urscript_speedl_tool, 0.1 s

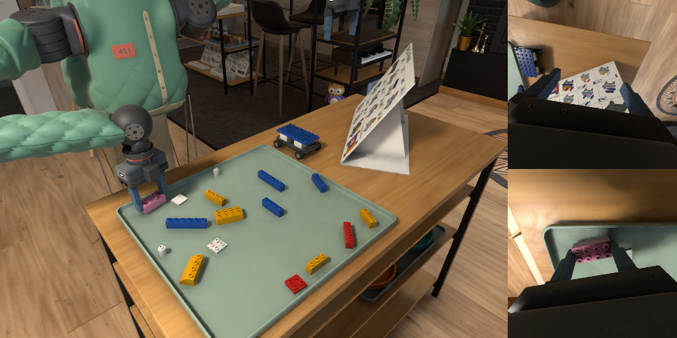R -276 527 670, 0 100 0, 62 0 79, 63. L 282 258 1202, 0 100 0, 82 0 57, 110. Base. Camera 558, -2 55 83, 100 3 0

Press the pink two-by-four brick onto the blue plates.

speedl(in_tool([-0.047, 0.148, -0.061, 0.00, -0.01, 0.55]), a=5) # right
rq_move(133) # right
speedl(in_tool([0.005, -0.004, -0.004, 0.00, 0.00, 0.00]), a=5) # left
rq_move(0) # left
set_base([0.000, 0.000, 0.00])
